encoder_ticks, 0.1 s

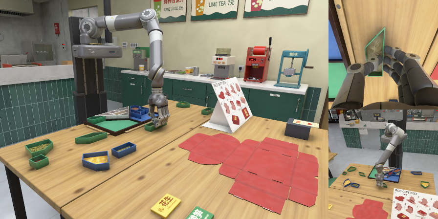R joints -50 78 -38 93 67 43 -62, 580 189 39, 5 2 -100, 95 31 5, 0, tips 0 -13 176, 30 9 178, 0 10 178, -30 10 178. Torso joints 978. Base. Camera 1525 -423 448, -79 55 -28, 56 83 2
1483,2930,1617,3110,2812,2532,1338,0,0,-13,176,30,9,178,0,10,178,-30,10,178,978,0,0,2048

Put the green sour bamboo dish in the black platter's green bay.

1482,2930,1617,3110,2812,2532,1338,0,0,5,168,30,0,174,0,2,175,-30,-1,174,978,0,0,2048
